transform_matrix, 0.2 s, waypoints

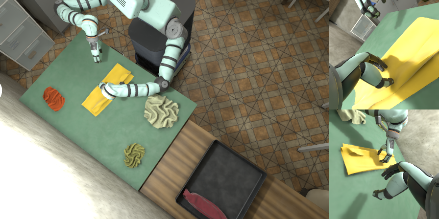R 520 -66 103, -6 -4 -100, 86 50 -7, 45, tips 13 10 104, 18 68 105, 4 68 105. L 648 58 14, 0 0 -100, 3 100 0, 32, tips 13 -18 104, 18 -62 105, 3 -62 105. Base. Camera 798 600 1245, -20 -15 -97, -57 82 -1
right matrix: -0.499 0.865 -0.060 0.520 0.867 0.497 -0.038 -0.066 -0.003 -0.071 -0.997 0.103; gripper: 0.045; thumb: 0.013 0.010 0.104; index: 0.018 0.068 0.105; middle: 0.004 0.068 0.105
left matrix: -1.000 0.026 0.000 0.648 0.026 1.000 0.002 0.058 0.000 0.002 -1.000 0.014; gripper: 0.032; thumb: 0.013 -0.018 0.104; index: 0.018 -0.062 0.105; middle: 0.003 -0.062 0.105
base: 0.000 0.000 0.000

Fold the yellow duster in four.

right matrix: -0.499 0.865 -0.060 0.520 0.867 0.497 -0.039 -0.066 -0.004 -0.071 -0.997 0.103; middle: 0.003 0.067 0.105
left matrix: -1.000 0.025 0.000 0.649 0.025 1.000 0.003 0.063 0.000 0.003 -1.000 0.013; gripper: 0.081; thumb: 0.013 0.015 0.100; index: 0.018 -0.087 0.103; middle: 0.003 -0.082 0.105
